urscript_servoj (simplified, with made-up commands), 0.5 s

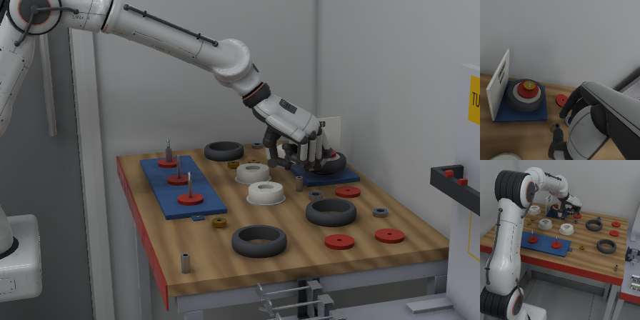R joints 1 21 93 -29 36 37, 760 -24 46, 7 14 -99, 86 -50 -1, 13, tips 24 42 154, 25 91 157, 9 62 105, -14 57 94, -30 55 84. Torso joints 383. Base. Camera 219 -1579 590, 24 92 -30, 97 -26 -2
servoj([0.0208, 0.3734, 1.6280, -0.5114, 0.6232, 0.6486])
rq_move(230)
set_thumb([0.024, 0.042, 0.154])
set_index([0.025, 0.091, 0.157])
set_middle([0.009, 0.062, 0.105])
set_ring([-0.014, 0.057, 0.094])
set_little([-0.030, 0.055, 0.084])
set_torso([0.383])
set_base([0.000, 0.000, 0.0000])

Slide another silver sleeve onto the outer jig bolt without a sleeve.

servoj([0.0159, 0.3964, 1.6236, -0.5774, 0.6148, 0.7375])
rq_move(231)
set_little([-0.030, 0.055, 0.085])
